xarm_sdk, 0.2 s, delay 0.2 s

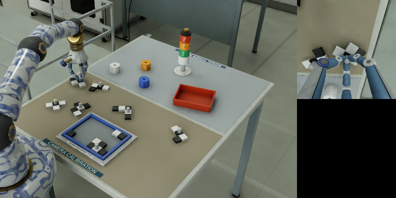R 596 360 33, 0 -1 -100, 31 95 -1, 7, tips 0 -12 146, 11 6 146, -9 5 146. Base. Camera -196 -884 985, 57 57 -60, 72 -70 2
arm.set_servo_cartesian([596.0, 360.2, 33.4, -179.7, 0.3, 161.7])
arm.set_gripper_position(45)
arm.move_thumb(0.0, -11.6, 146.2)
arm.move_index(11.2, 6.5, 146.0)
arm.move_middle(-9.1, 5.5, 146.3)
base.move(0.0, 0.0, 0.0)

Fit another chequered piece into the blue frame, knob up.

arm.set_servo_cartesian([587.0, 334.0, 76.4, -179.7, 0.4, 164.1])
arm.set_gripper_position(0)
arm.move_thumb(0.0, 4.3, 137.1)
arm.move_index(-8.3, -5.1, 132.7)
arm.move_middle(11.1, -6.4, 132.6)
base.move(-0.1, -0.2, 0.0)
